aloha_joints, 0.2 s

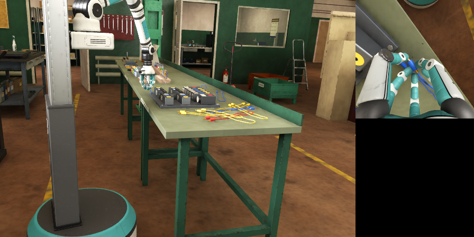R joints -37 60 92 -1 27 -38, 496 332 907, 0 -1 -100, 24 97 0, 41, tips 0 -36 146, 13 -4 147, 15 21 147, -14 19 147, -12 -3 147. Torso joints 894. Base. Camera -197 -1622 1259, 42 87 -26, 91 -42 4
[-0.652, 1.054, 1.614, -0.014, 0.471, -0.667, 0.26, 0.000, -0.036, 0.146, 0.013, -0.004, 0.147, 0.015, 0.021, 0.147, -0.014, 0.019, 0.147, -0.012, -0.003, 0.147, 0.894, 0.000, 0.000, 0.000]

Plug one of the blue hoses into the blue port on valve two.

[-0.653, 1.054, 1.615, -0.009, 0.470, -0.669, 0.26, 0.000, -0.036, 0.146, 0.009, -0.003, 0.145, 0.015, 0.021, 0.147, -0.014, 0.020, 0.147, -0.009, -0.002, 0.145, 0.894, 0.000, 0.000, 0.000]
